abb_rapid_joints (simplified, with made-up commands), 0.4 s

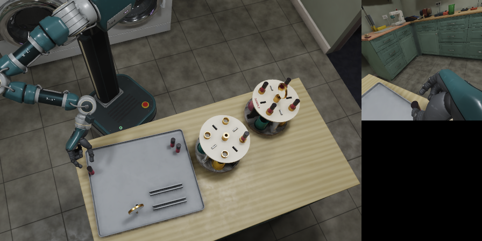R joints -40 74 7 131 1 -90 171, 384 -463 917, 71 -21 -67, -29 -96 0, 18, tips 15 24 124, 15 70 126, 7 44 74, -10 40 66, -21 39 60. Torso joints 719. Base. Camera 853 -566 2175, -23 35 -91, 75 66 7
MoveAbsJ [-39.8,74.0,6.9,130.6,1.2,-90.3,170.6], v10, fine, tool0;
g_MoveTo 18.1;
Set_thumb [15.4,23.9,124.3];
Set_index [15.2,70.4,125.5];
Set_middle [6.6,43.5,74.1];
Set_ring [-9.8,39.9,66.0];
Set_little [-21.5,39.2,59.6];
Set_torso [719.5];
Set_base [0.0,0.0,0.0];

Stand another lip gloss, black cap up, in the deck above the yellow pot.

MoveAbsJ [-35.9,71.2,3.5,129.0,-0.8,-89.6,168.5], v40, fine, tool0;
g_MoveTo 18.3;
Set_thumb [15.8,24.4,124.2];
Set_index [15.1,70.2,125.5];
Set_middle [6.6,43.7,73.6];
Set_ring [-9.9,40.1,65.5];
Set_little [-21.1,39.1,59.3];
Set_base [0.0,0.2,0.0];
